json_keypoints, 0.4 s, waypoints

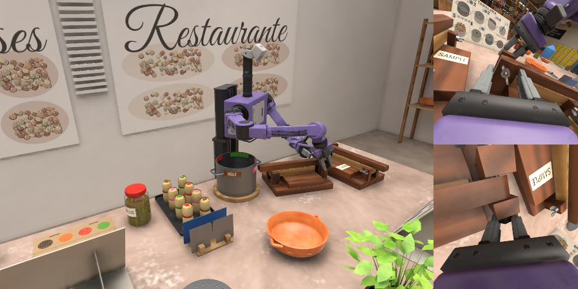R 632 -338 113, 29 24 -93, 69 62 37, 27. L 550 -245 113, 66 -75 0, -73 -63 26, 52. Base. Camera 813 -1722 752, -47 80 -37, 87 49 -3
{"right": {"points": [597.3, -366.6, 223.9, 615.5, -352.0, 103.9, 647.8, -323.0, 121.5]}, "left": {"points": [471.0, -154.6, 113.0, 523.6, -267.9, 122.0, 575.9, -222.3, 103.1]}, "base": [0.0, 0.0, 0.000]}

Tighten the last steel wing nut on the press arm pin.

{"right": {"points": [597.2, -366.3, 223.7, 624.9, -343.7, 108.7, 638.7, -331.3, 116.2]}, "left": {"points": [471.2, -154.1, 112.6, 528.9, -263.3, 133.7, 572.4, -224.9, 91.2]}}
